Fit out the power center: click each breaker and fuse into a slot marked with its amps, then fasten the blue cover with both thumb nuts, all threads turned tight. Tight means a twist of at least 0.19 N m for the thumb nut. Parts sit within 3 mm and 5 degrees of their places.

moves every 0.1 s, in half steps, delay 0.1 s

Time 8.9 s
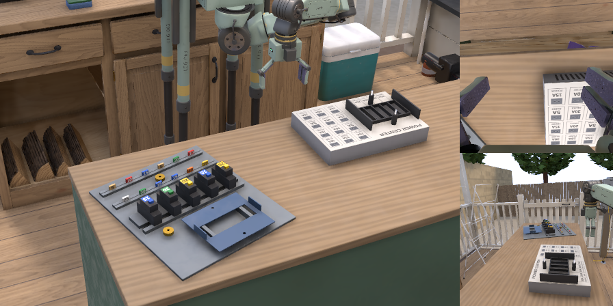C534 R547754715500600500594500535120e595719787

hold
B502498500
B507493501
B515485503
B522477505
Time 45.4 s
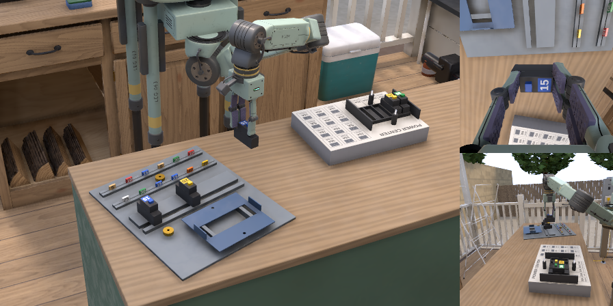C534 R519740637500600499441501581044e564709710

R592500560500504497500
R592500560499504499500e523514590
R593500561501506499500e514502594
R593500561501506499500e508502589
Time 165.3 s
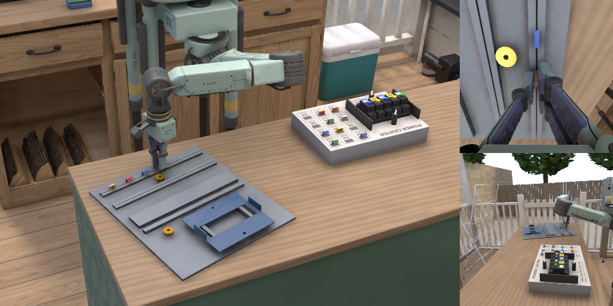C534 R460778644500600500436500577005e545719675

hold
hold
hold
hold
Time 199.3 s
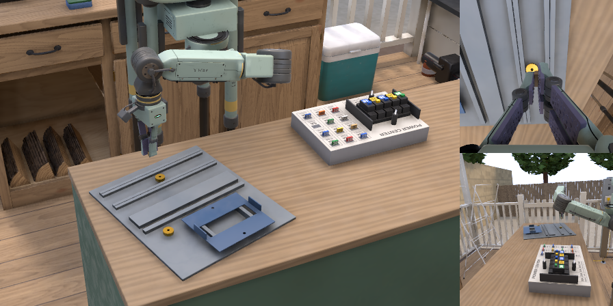C534 R458758633500600499441501581004e538716671

R608502551503506500500e587504583
R608502551501508499500e583514584
R610502549501506499500e576526583
R608502548501506499500e570528589
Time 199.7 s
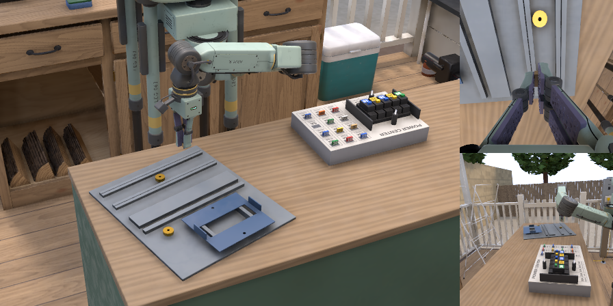C534 R480758643499600499444500583004e557717688

R610502549503506500500e562516604
R607500549501506499500e552494621
R607500549501506499500e542494623
R608500551501506499500e532494628
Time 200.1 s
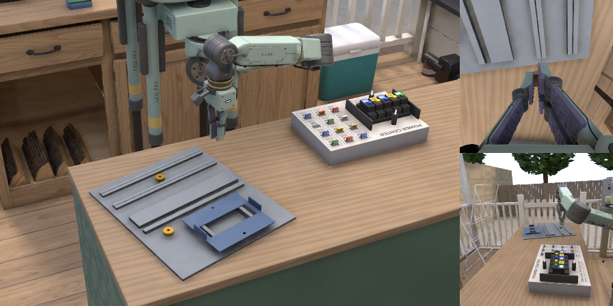C534 R502758654499600499448500585004e570721710

R607502549503506500500e525504621
R607500549501506499500e512498620
R607500547501506499500e506502614
R607500547501506499500e495494612
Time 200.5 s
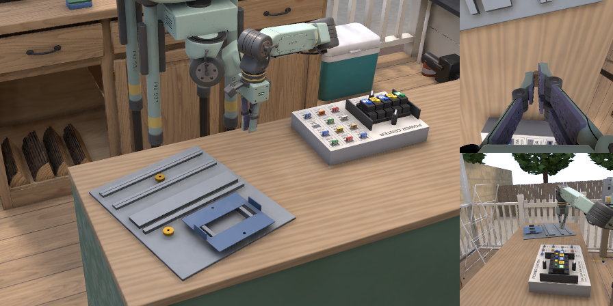C534 R525758665500600500452500587004e575721736

R608500548500506500500e490502605
R607500549e483498598
R608502551501504499500e481500589
R604506547501506499500e475488577
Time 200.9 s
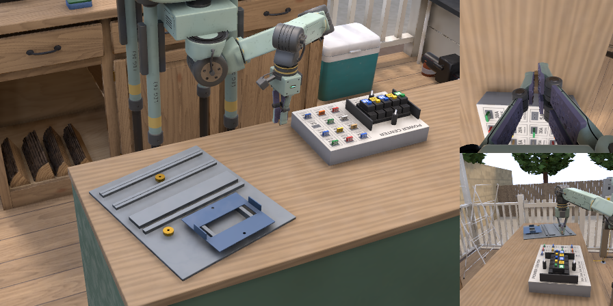C534 R547758675499600500455500589004e572721758

R597510543500506497500e478498562
R581518536500504497500e488514546
R559526527501504499500e491512533
R532530513e489494520
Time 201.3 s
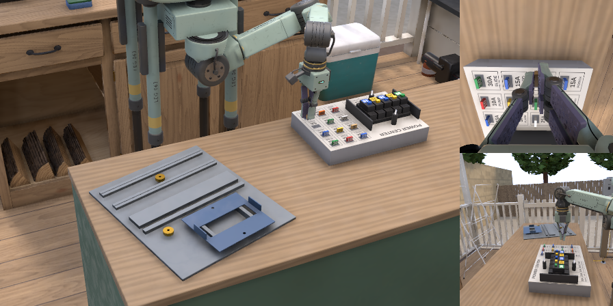C534 R567760685500600500458500591004e568722772

R510526504e491488513
R500516500499500499500e495494506
Re497496503
hold
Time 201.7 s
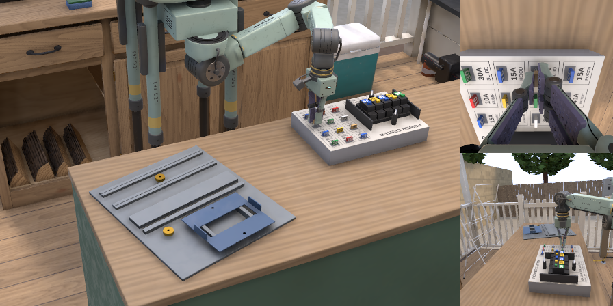C534 R571765686500600500459500591004e567721775

R500500500
hold
R500502500
R500504500
R500506500
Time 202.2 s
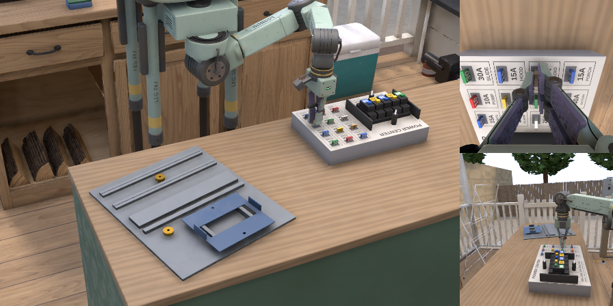C534 R571766686500600500459500591004e567721775

R500508500
R500514500
R500520500
R500528500
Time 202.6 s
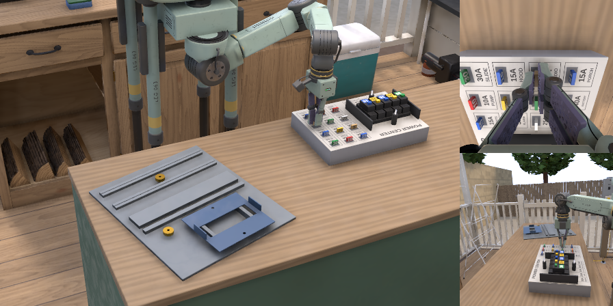C534 R571766686500600499459501591004e567721775

R500536500
R500528500
R500526500
R500512500
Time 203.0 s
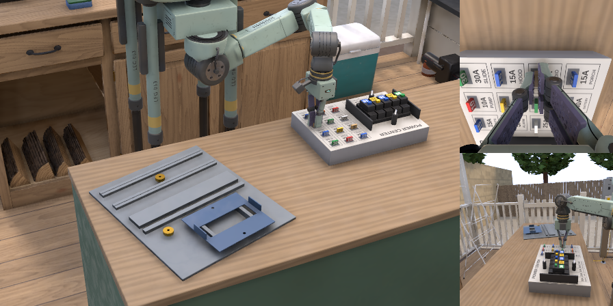C534 R571768686501600499459501591004e567722776

R500500500
R500496500
hold
hold
R500496500500500500510
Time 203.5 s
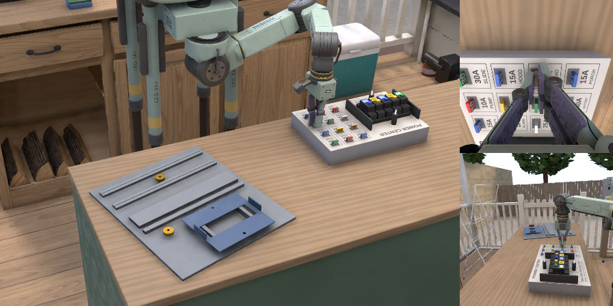C534 R571768686500600500459500591004e567722775

R500496500500500500508
hold
hold
R500492500
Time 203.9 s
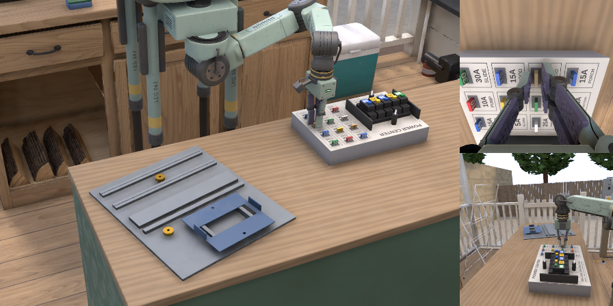C534 R571767686500600500459500591014e567722775

R500474500
R492462488500492500500
R480460465500480500500
R470468447500470500503
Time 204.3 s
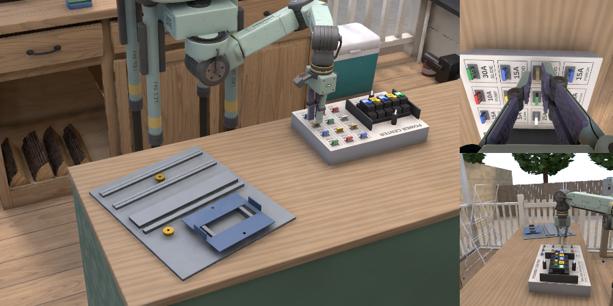C534 R570762685500600500455500589014e566719774

R467480442500464500500e512478440
R466490439500462500500e517492434
R466496439500462500500e512488437
R465498438500462500500e509488437
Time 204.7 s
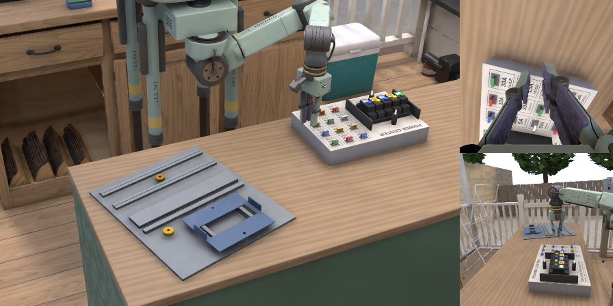C534 R563758672500600500434500575017e569714762

R466498439500462500500e513502433
R466500439499462501500e507498436
R465502438499462501500e502490439
R464500439499462499500e504502433
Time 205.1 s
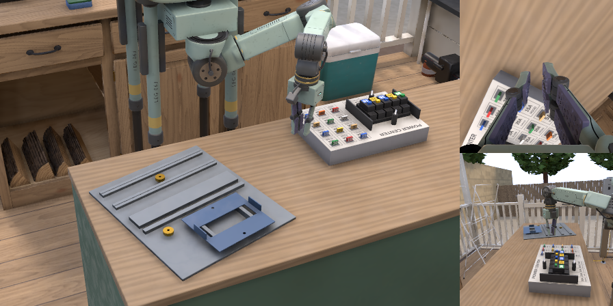C534 R556758659500600501416499554017e571713748

R465500438499462499500e503504432
R466500439500462500500e496496436
R466500439500462500500e496502434
R465500441499464499500e496510434
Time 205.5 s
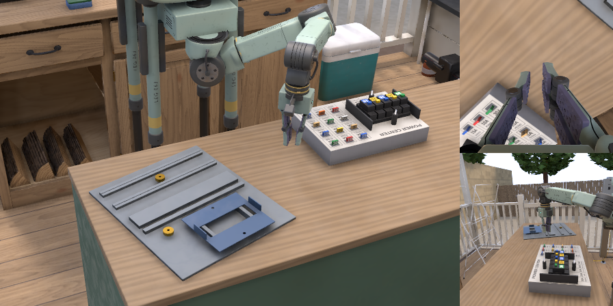C534 R549758646500600501404500529017e571712734

R466502439497464500500
R465500438499462501500
R465498438500462500500e485502434
R466500439499462499500e486514430
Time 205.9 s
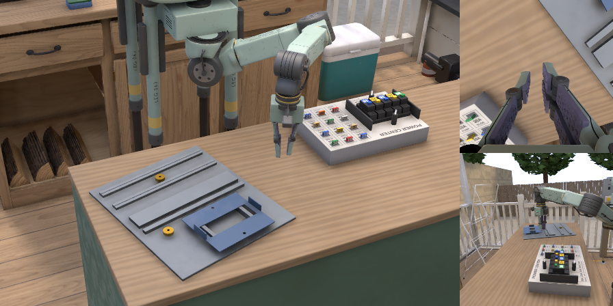C534 R542758633500600501400499503017e569712720

R466502439499462499500e482508437
R466500439500462500500
R464498439500462500500
R464502439499462499500
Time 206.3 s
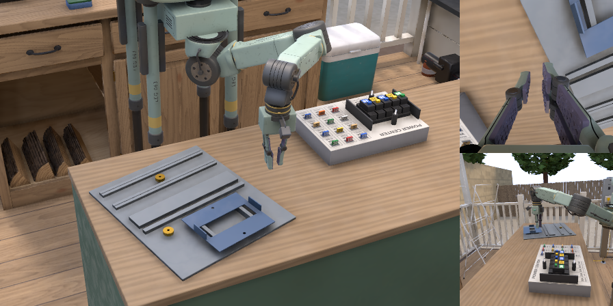C534 R535758621500600501403500476017e565713706

R465504438497462500500
R466508439497464500500
R466516439499464499500
R469526445499466499500
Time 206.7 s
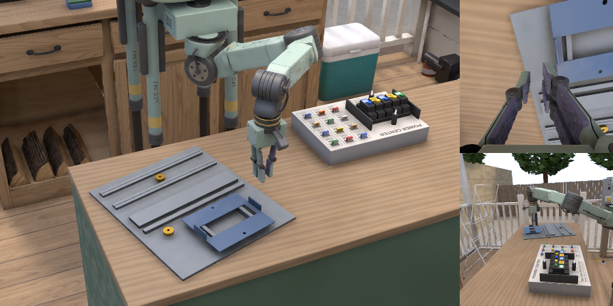C534 R528759608500600500413500450017e557711694

R476536459500474500500
R486540474499484501500
R492536488
R499522499
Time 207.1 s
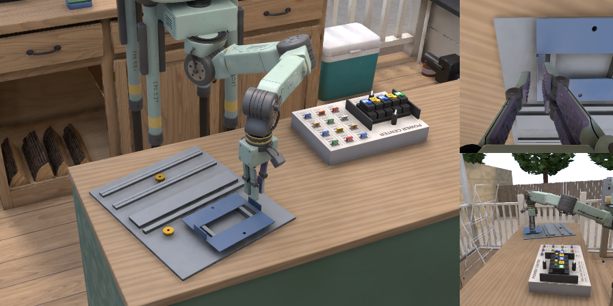C534 R524766600500600501423500436017e552714685

R500510500
hold
R500500500500500500500
hold
R499504501
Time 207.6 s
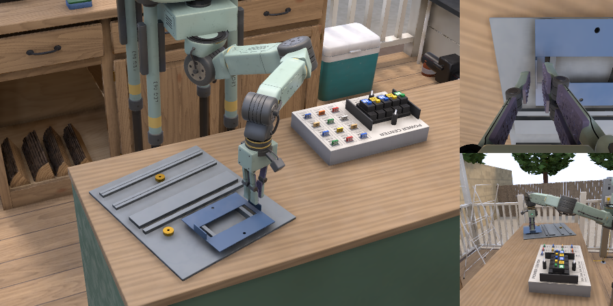C534 R524768600500600500423500436017e553715685

R499516501
R499524501
R500526500
R500520500
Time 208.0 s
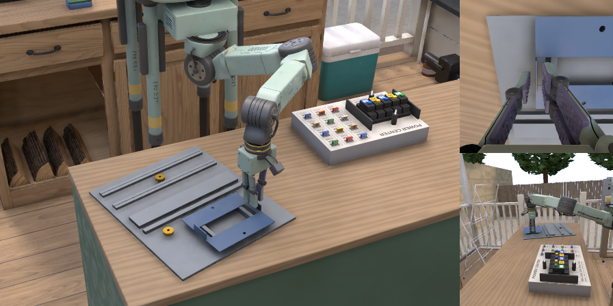C534 R523772600500600500423500437017e553716685

R501514501
R501508501
hold
hold
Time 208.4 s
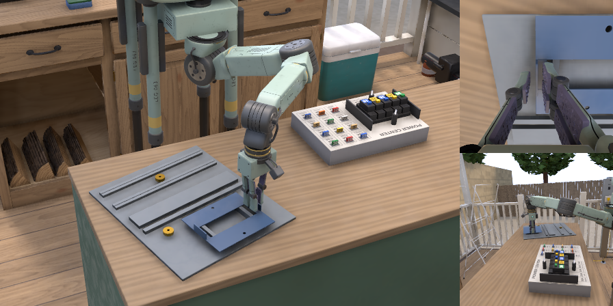C534 R524774600500600500423500437017e554718685

R500500500500500500483
hold
hold
hold
hold
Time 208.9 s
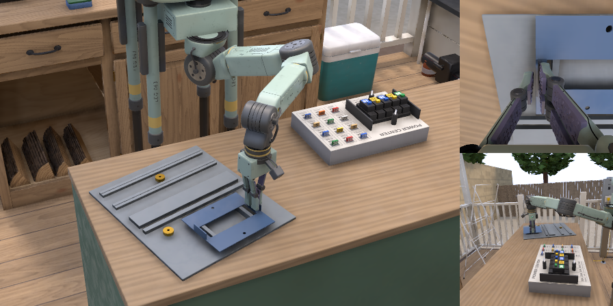C534 R524774600500600500423500437004e554718685

hold
hold
hold
hold
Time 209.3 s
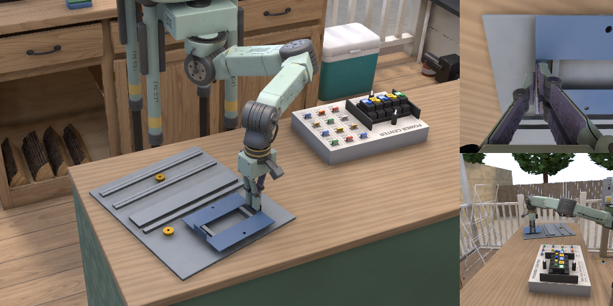C534 R524774600500600500423500436003e554718685

hold
R500480500
R501460501
R504432504
R510412509
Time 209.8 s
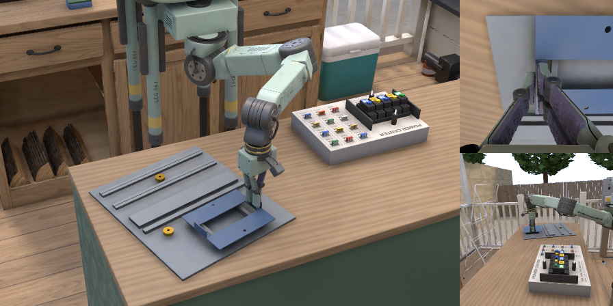C534 R524771600500600500423500437003e553716685

R524400522e499472518
R538404535500502500500e512484528
R557426553500504500500e529488548
R571450565500504500500
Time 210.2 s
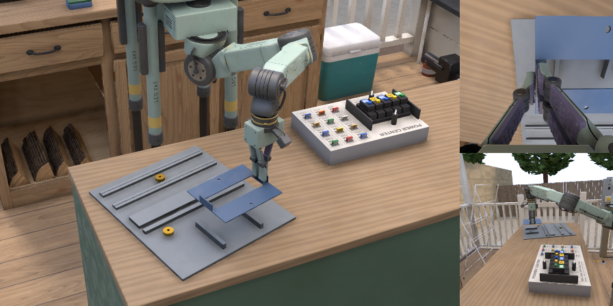C534 R528752604500600500422500437003e553711689

R577474573499504501500
R581488577500504503500
R582498576501506501500
R584500577
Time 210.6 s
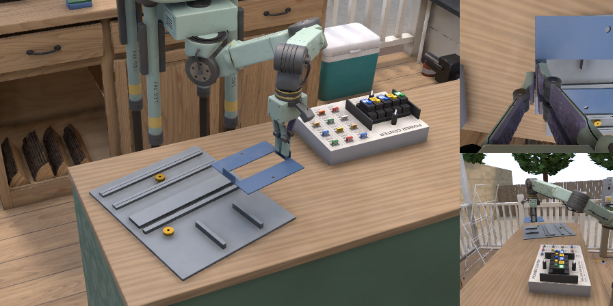C534 R544745619500600499420499440003e562709705

R582500579500506500500
R581500577
R582500576500504503500
R584500577500506503500e516506577
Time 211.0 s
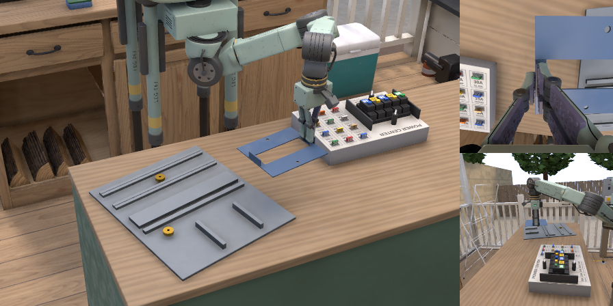C534 R561745636500600499418500443003e569711722

R582498576500506500500e510504577
R581498577500504500500e507508572
R581500577500504500500
R584500577500504500500
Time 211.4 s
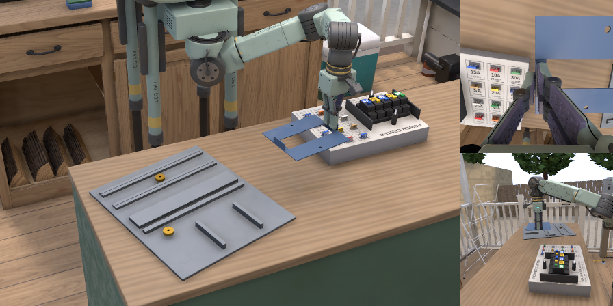C534 R578745652499600499416499446003e571712738

R584498577500506500500
R579498576
R582500579500504503500
R584500577499506501500
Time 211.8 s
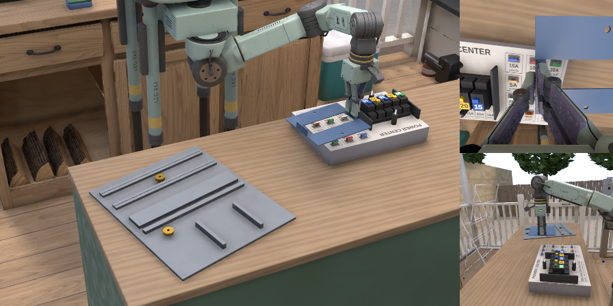C534 R595745669499600499414499449003e572715751

R584498577500506500500
R581498577500504500500
R579500576500504500500e495498526
R582500576500504500500e494494519
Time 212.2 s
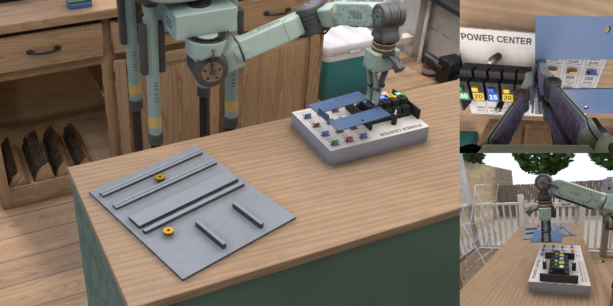C534 R612745686498600499412498453003e571718758

R584498577500506500500
R582500576500506500500
R578506572500504500500
R572510569500504500500
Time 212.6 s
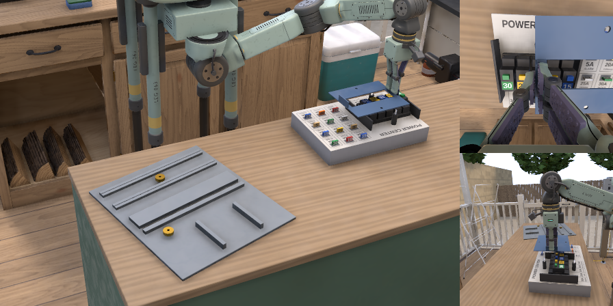C534 R629745702498600499410497456003e570718761

R559518554
R544526541501502499500
R523530519
R507526507
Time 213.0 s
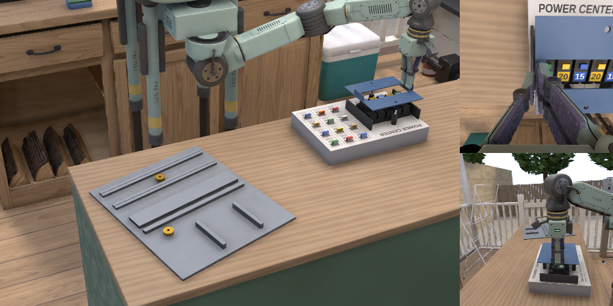C534 R641749714497600499409497458003e572720760

R500516500
R500504500499500501500
hold
hold
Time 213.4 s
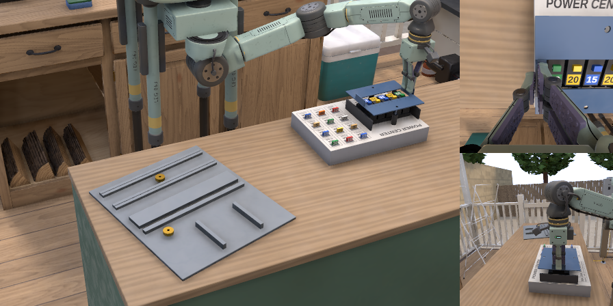C534 R643752715498600499409498458003e572721761

R497502497
R497506497499500501500
R499508499
R500510500
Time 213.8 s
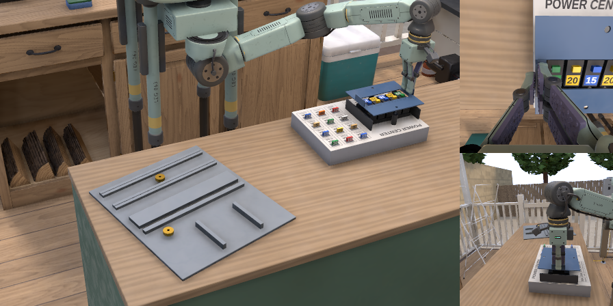C534 R642753715498600499409498459003e572722762

R500512500
R500514500
R500514500
R500512500
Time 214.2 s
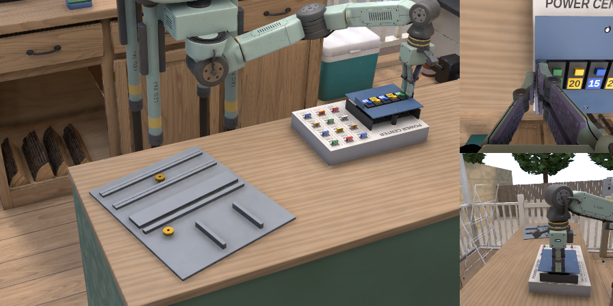C534 R642756715498600499409497459003e572723762

R500510500
R500508500
hold
hold
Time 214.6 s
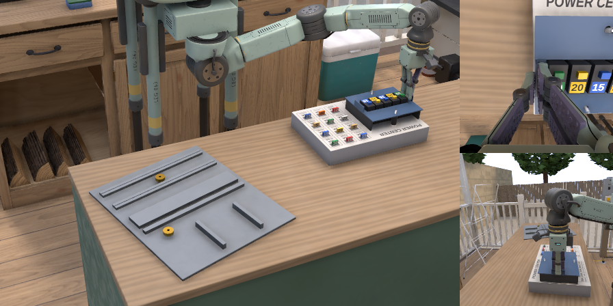C534 R642758715498600499409497459003e572724763

R499502501500500500510
hold
R500500500499500501504
R499498499
